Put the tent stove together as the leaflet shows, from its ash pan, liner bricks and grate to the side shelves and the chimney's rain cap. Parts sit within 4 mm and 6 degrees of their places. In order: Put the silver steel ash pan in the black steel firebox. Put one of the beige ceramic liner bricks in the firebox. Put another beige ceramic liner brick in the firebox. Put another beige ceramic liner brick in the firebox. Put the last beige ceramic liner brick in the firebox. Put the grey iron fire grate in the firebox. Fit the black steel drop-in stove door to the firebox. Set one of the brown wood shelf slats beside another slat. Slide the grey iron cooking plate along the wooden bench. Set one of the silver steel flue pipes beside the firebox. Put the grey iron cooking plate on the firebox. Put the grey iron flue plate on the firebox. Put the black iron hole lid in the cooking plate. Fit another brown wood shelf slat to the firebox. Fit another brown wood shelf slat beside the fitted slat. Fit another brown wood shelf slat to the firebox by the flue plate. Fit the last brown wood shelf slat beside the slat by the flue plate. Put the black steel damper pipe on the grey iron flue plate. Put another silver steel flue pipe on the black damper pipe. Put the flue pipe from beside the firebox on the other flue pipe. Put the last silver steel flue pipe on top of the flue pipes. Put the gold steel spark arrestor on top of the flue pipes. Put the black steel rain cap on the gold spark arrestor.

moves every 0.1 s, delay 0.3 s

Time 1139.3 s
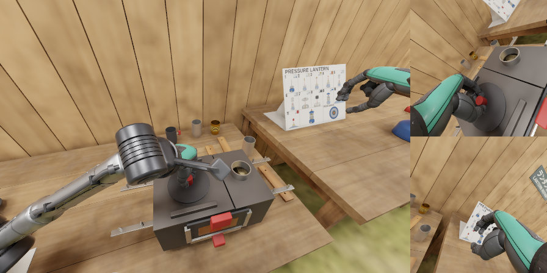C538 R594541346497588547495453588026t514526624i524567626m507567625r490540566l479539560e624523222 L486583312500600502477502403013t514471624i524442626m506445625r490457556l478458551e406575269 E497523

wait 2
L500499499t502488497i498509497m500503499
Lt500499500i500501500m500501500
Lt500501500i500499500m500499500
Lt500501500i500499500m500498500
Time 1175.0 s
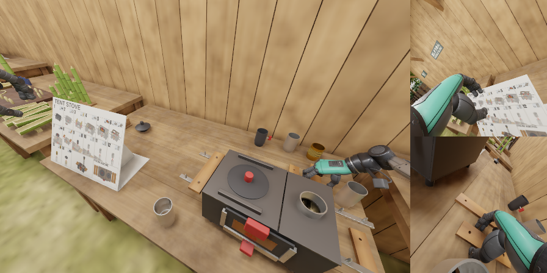C538 R613630342500600500414500551047t515516624i524578626m506578625r490540566l478539559e613559257 L385541334498588547505547412034t515478624i524428626m506429625r490460566l479461560e368533210 E497523

Rt500504500i500494500m500495500
Rt500499500i500493500m500501500
Rt501507499i499495499m500497499
R501501499t502523494i499489497m499490497r500500498l501501498
Rt504537487i498483494m499483494r500500497
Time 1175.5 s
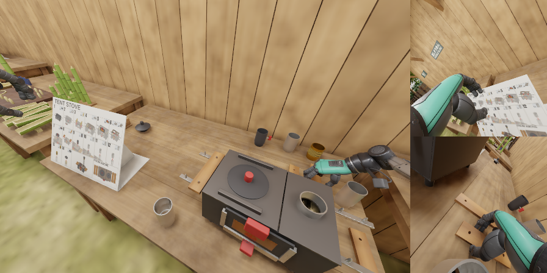C538 R613630342500600500414500551038t515520625i524573626m507572625r490540566l478539559e613559257 L385541334498588547505547412034t515478624i524428626m506429625r490460566l479461560e368533211 E497523

Rt504539485i498480494m499482493l501501497
Ri497479494m499481493r500500497
R500500500r500500497l500500498
Rl500500498
Rr500500497l500500498
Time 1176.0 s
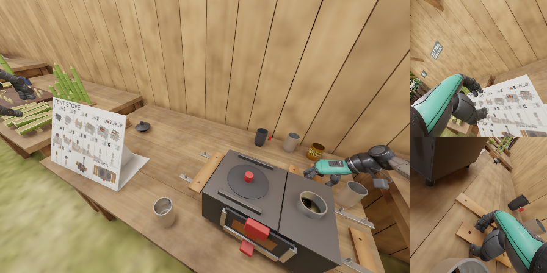C538 R613630342500600500414500551034t515523624i524572625m506572625r490540563l479540557e613559257 L385541334498588547504547412034t515478624i524428626m506429625r490460566l479461560e368533210 E497523

hold
Rr500501497l500501498
R500499500
R500497500
R500493500r500501498l500501498
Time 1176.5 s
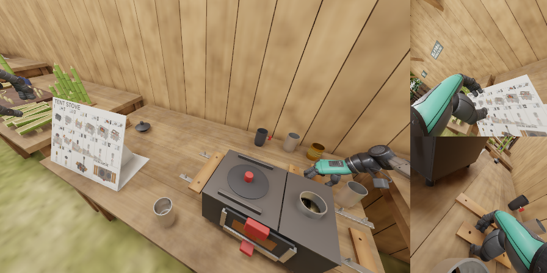C538 R613630342500600499414500551034t515523624i523572625m505571625r490540559l479540554e613559257 L385541334498588547504547412034t515478624i524428626m506429625r490460566l479461560e368533210 E497523

R500486500e505491497
R501482500
R500486500t503538485r499502499
hold
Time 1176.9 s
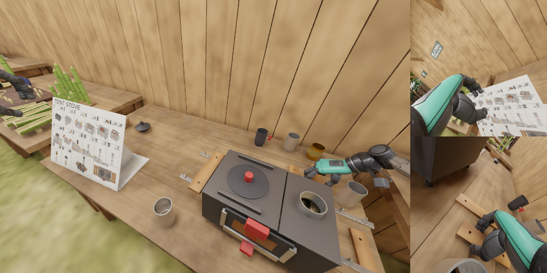C538 R613629342500600499414500551034t515523624i523572625m505571625r490541557l478541552e613559257 L385541334498589546504547412034t515478624i524428626m506429625r490460566l479461560e368533210 E497523

hold
hold
R499486500
R497470501
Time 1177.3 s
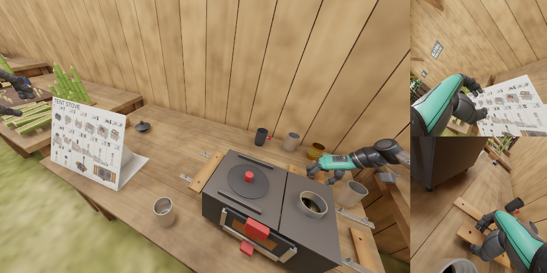C538 R613623342500600500414500551034t514523624i523572625m505571625r490543556l478542551e615555255 L385541334498588547504547412034t515478624i524428626m506429625r490460566l479461560e368533210 E497523

R491456502
R482452504
R470451507
R459454510
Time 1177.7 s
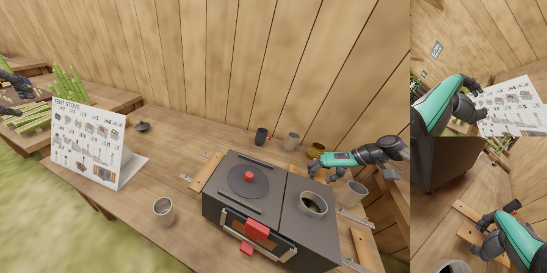C538 R612618342500600500414500551034t514523624i523572625m505571625r489543555l478542551e616554254 L385541334498589546504547412034t515478624i524428626m506429625r490460566l479461560e368532210 E497523

R449462512e498492508
R443469514501499501500e494495514
R439475515
R438478515
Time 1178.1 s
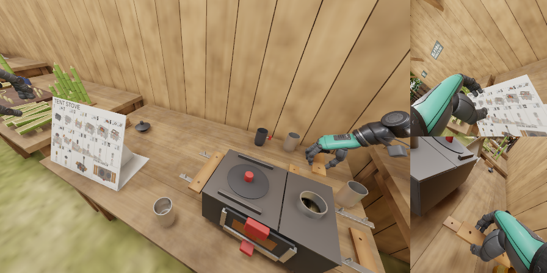C538 R601599345500600500414500551034t514523624i523572625m505571625r489543555l478542551e617549253 L385541334497588547504547412034t515478624i524428626m506429625r490460566l479461560e368533210 E497523

R437480513
R437478512500499500500
R437478507e483498524
R437478502501499500500e484496521
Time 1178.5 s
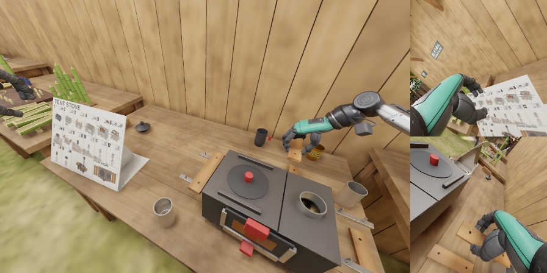C538 R577588351499600500413499550034t514523624i523572625m505571625r489543555l478542551e614548260 L385541334497588547504547412034t515478624i524428626m506429625r490460566l479461560e368533211 E497523

R438478494e485496518
R438477488e485496517
R439478482e486495516
R440479479501499501500e485495515
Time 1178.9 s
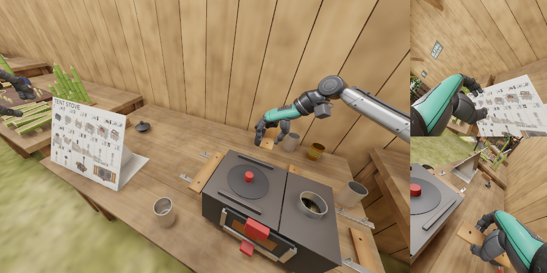C538 R551579354499600500413500549034t514523624i523572625m505571625r489543555l478542551e607548270 L385541334497589546505546412034t515478624i524428626m506429625r490460566l479461560e368533210 E497523

R442479475e484494515
R442478473
R442482472
R442487473
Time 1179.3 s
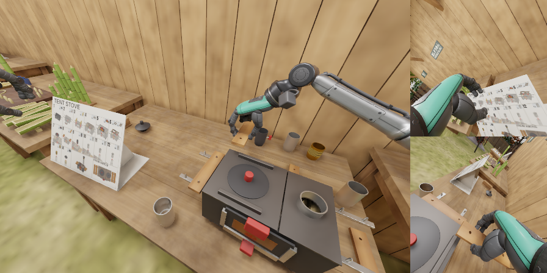C538 R526571348499600501412499548034t514523624i523572625m505571625r489543555l478542551e600546277 L385541334497589546505546412034t515478624i524428626m506429625r490460566l479461560e368532210 E497523

R445503474500499501500
R451520476e478505512
R466536482
R481542490
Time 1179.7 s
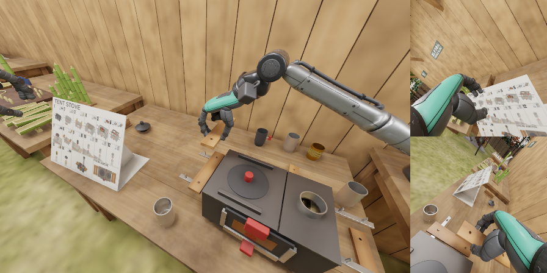C538 R502563337499600501412498548034t514523624i523572625m505571625r489543555l478542551e591543285 L385541334497589546505547412034t515478624i524428626m506429625r490460566l479461560e368533210 E497523

R493542496
R498534498501499501500
R500520499
R500507500
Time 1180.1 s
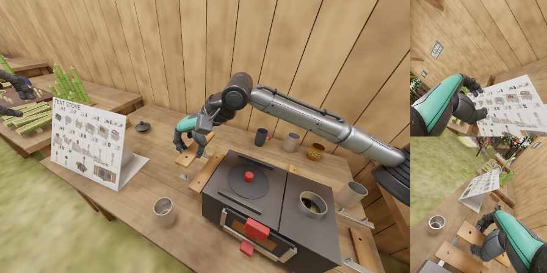C538 R486576330498600501412498547034t514523624i523571625m505571625r489543555l478542551e585548288 L385541334498588547505547412034t515478624i524428626m506429625r490460566l479461560e368533211 E497523

hold
R501500500
hold
R500502500499501498500
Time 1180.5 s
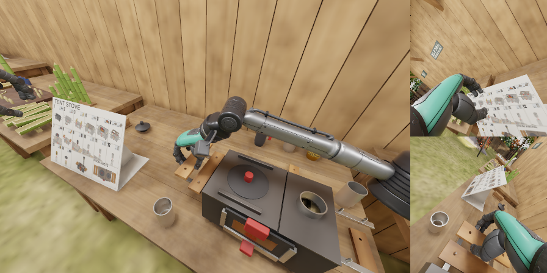C538 R486585330497600501411497546034t514523624i523571625m505571625r489543555l478542551e585553286 L385541334498589546504547412034t515478624i524428626m506429625r490460566l479461560e368533210 E497523

R499504500499502497500
R498505500499502497500
R499505500499501497500
R499505501499501497500
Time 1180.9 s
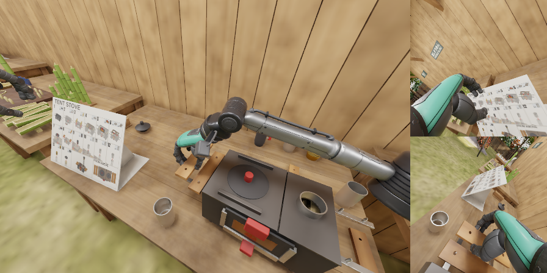C538 R486586330498600501412498547034t514523624i523571625m505571625r489543555l478542551e585553287 L385541334498588547504547412034t515478624i524428626m506429625r490460566l479461560e368533210 E497523

R499505501499502496500
R499505500
R499505500499500499500t503537485i499479494m500480492
R500505499
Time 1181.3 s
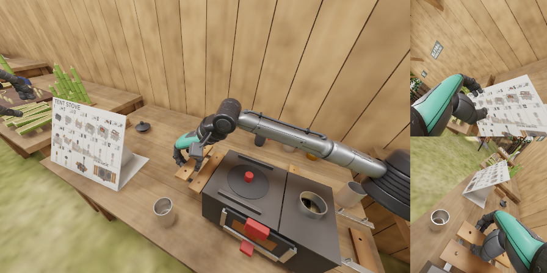C538 R485588330502600499413503549034t514523624i523571625m505571625r489543555l478542551e583552288 L385541334498588546505547412034t515478624i524428626m506429625r490460566l479461560e368533210 E497523

R501503499
R502501499
R502501500
R501501501500500499500
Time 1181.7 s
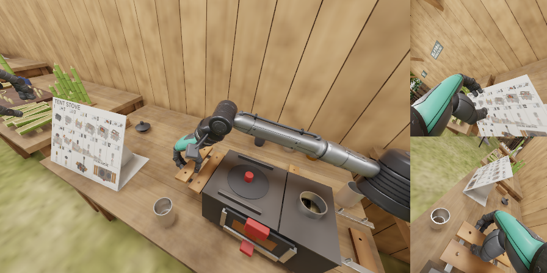C538 R485590330505600498413505549034t514523624i524571625m506571625r489543555l478542551e581553288 L385541334498589546505547412034t515478624i524428626m506429625r490460566l479461560e368533210 E497523

R500501501
R499501501
R498501500
R498500499
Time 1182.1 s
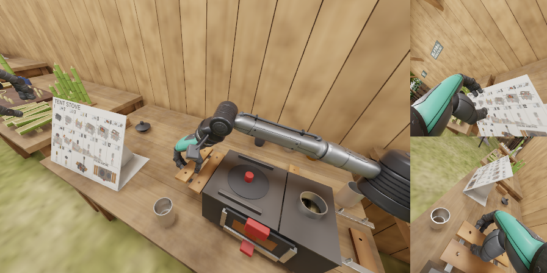C538 R485591330505600498413505550034t514523624i524571625m506572625r489543555l478542551e582553288 L385541334498589546505547412034t515478624i524428626m506429625r490460566l479461560e368533210 E497523

R499500498
R500500497
R501500497
R502500498
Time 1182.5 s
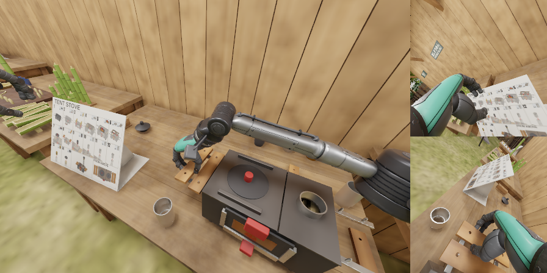C538 R485591330506600498414506550034t514522624i524571625m506571625r489543555l478542551e581553288 L385541334498589546504547412034t515478624i524428626m506429625r490460566l479461560e368533210 E497523

hold
R502501499
R501502500
R500502500
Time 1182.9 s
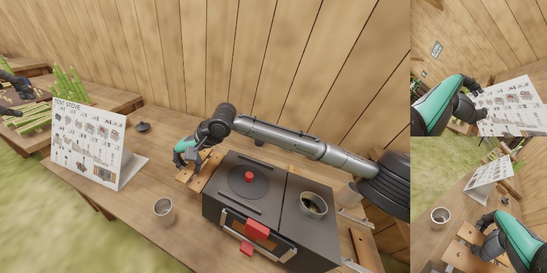C538 R485592330505600498414506550034t514523624i524571625m506571625r489543555l478542551e581553288 L385541334498589546505547412034t515478624i524428626m506429625r490460566l479461560e368533210 E497523

hold
Rt504538486
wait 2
R500500500
hold
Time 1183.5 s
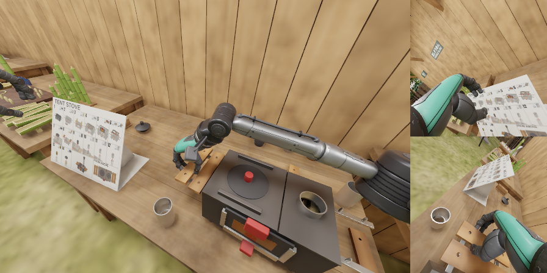C538 R485592330506600498414506550034t514523624i524571625m506571625r489543555l478542551e581553288 L385541334498588547505547412034t515478624i524428626m506429625r490460566l479461560e368533210 E497523

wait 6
Rt503530491i498484496m500485495
Rt501510498i499495499m500495499
Rt500499500i500501500m500501500
Rt500499500i500501500
Rt500499500i500502500m500502500
Rt500498500i500502500m500502500
Rt500494500i500505500m500505500r500499501l500499501
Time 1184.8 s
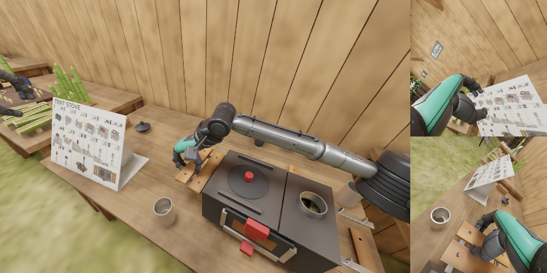C538 R485592330506600498413506550037t514520624i524573626m506573625r489543555l478542551e581553288 L385541334498588547505547412034t515478624i524428626m506429625r490460566l479461560e368533210 E497523

Rt500493500i500505500m500505500l500500503
Rt501494500i500502500m500502500r500498506l500499504
Rt501497500r500499504l501498506
R500499500t501500500r500499507
